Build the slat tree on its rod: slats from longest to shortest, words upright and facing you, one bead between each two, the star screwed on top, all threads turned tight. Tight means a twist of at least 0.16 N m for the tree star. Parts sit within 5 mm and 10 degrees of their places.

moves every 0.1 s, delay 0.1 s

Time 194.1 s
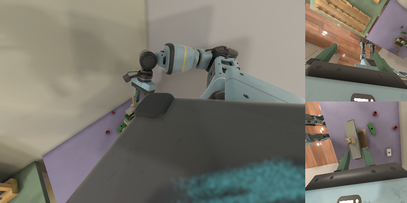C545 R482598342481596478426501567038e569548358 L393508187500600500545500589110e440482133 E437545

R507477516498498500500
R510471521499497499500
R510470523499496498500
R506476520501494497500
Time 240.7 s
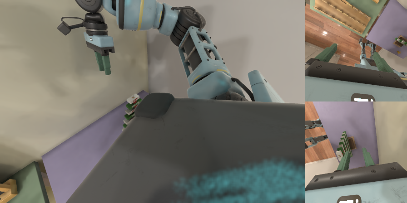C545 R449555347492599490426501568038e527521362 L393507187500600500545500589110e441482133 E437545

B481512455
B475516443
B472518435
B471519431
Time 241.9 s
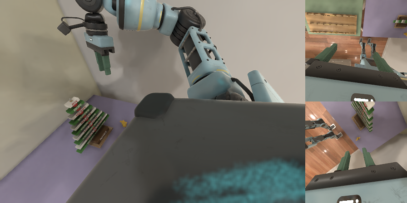C545 R449555347491599490426501568038e527521362 L393507187500600500545500589110e440482134 E437545

hold
hold
hold
hold
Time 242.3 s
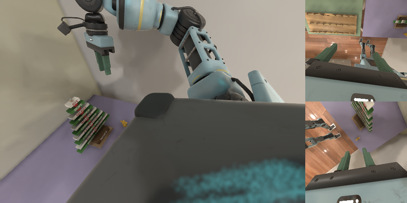C545 R449555347492599490426501568038e527521362 L393507187500600500545500589110e440482133 E437545

hold
R501511501501494499490
R502523502502486499500
R504536503502479498500
R504544504503474498500
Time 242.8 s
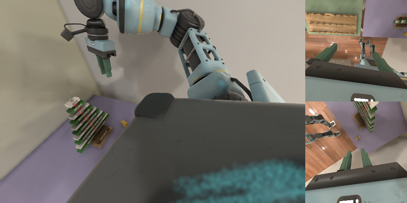C545 R449560347494599490420501560028e527523362 L393507187500600501545500589110e440482133 E437545

R504547504504471499500
R503545503504470499500e499512503
R502541501503470499500
R500536500502470500500
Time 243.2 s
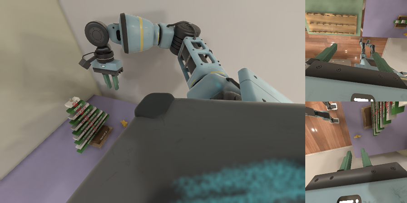C545 R451580349500600494402501522028e527530364 L393507187500600500545500589110e440482133 E437545

R499533499502470500500
R498530499502470501500
R498530499501469501500
R498530498501469500500e493507500
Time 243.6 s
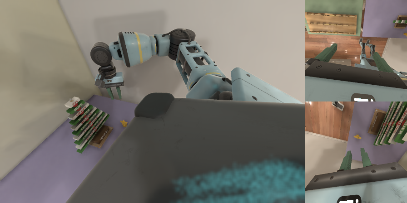C545 R451595348502600497403501476028e525535365 L393508187500600500545500589110e440482133 E437545

R497531498501470500500
R498533499501470501500
R499537500501470501500
R499538501501470501500
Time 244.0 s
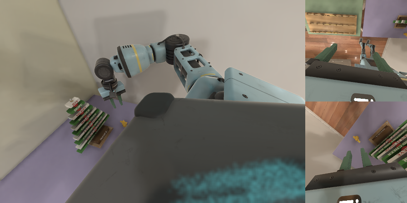C545 R450609348503600499424502435028e522540365 L393508187500600501545500589110e440482133 E437545

R499540501500471501500e493513500
R499542501500474501500e493513500
R500540501501480501500e493514499
R500535500501487501500e494513499
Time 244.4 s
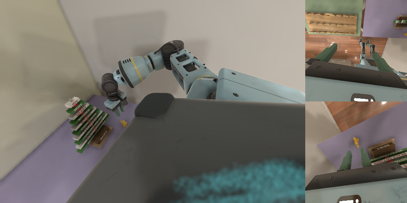C545 R450626348502600500458501409028e519545365 L393507187500600500545500589110e440482133 E437545

R500526500500493501500e495509499
R500518500
R499507501
R500502500500500500500
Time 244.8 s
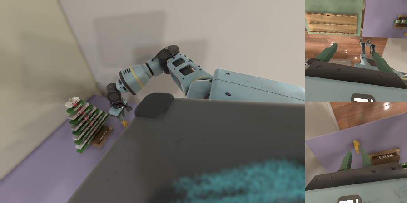C545 R450638348501600501471501404028e517550364 L394507187500600500545500589110e440482133 E437545

hold
hold
E502501
E519504
E548509
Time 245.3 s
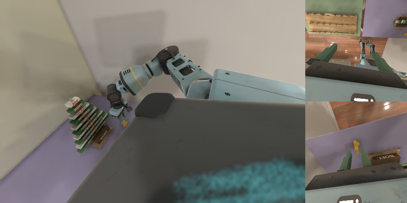C545 R451639348501600501470501404028e517550364 L393507188500600500546500589110e440482134 E438545

E579515
E597518
E593518
E569513
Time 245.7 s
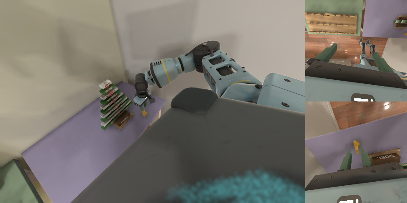C549 R490638358501600500442501419028e559549351 L385506224500600500572500570110e412481158 E456548

hold
hold
hold
hold
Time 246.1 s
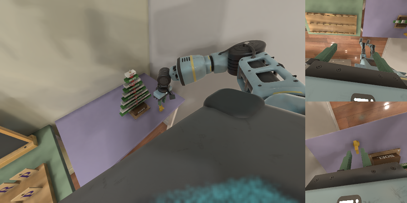C550 R514637357501600500428501431028e580548339 L386505245500600500583500556110e400480175 E467550

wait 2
R500501500
R500505500
R500510500
R500514500
